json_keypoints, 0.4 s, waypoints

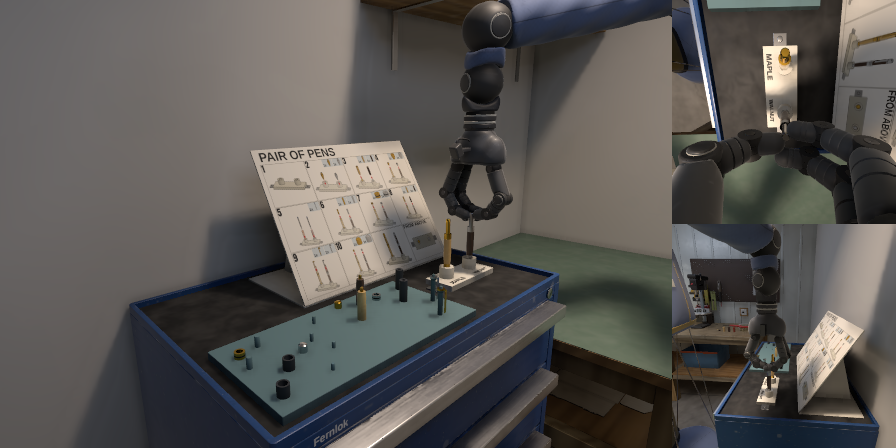R 623 -430 116, 0 -1 -100, 97 -24 0, 0, tips 0 -11 159, 15 12 161, -15 1 157. Base. Camera 304 400 312, 62 -75 -23, -77 -63 -2
{"arm": {"points": [622.9, -429.4, 235.7, 613.4, -427.6, 115.7, 632.8, -432.5, 115.8], "thumb": [0.0, -10.6, 158.8], "index": [15.2, 12.4, 160.7], "middle": [-15.2, 0.9, 156.9]}, "base": [0.0, 0.0, 0.000]}

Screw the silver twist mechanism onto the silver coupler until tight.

{"arm": {"points": [624.0, -430.8, 235.1, 614.4, -428.9, 115.1, 633.8, -433.8, 115.1], "thumb": [0.0, -7.6, 156.8], "index": [15.2, 7.4, 158.7], "middle": [-15.2, -0.1, 155.9]}}
